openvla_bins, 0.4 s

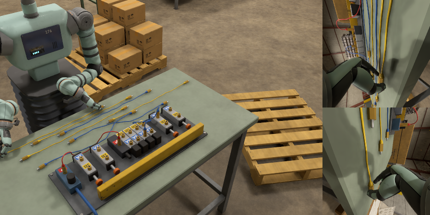R -718 207 1342, -54 83 8, 67 49 -56, 12, tips 13 23 105, 13 57 105, 5 37 63. L -332 -5 1617, 51 25 82, -67 -49 56, 14, tips 13 -20 104, 13 -58 105, 5 -37 63. Base. Camera 1036, 2 -78 -63

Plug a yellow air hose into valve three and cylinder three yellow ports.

128 131 131 128 128 128 7 128 133 128 129 123 128 128 128 128 128 131 131 127 127 128 24 128 125 128 128 132 128 128 128 128 128 128 128
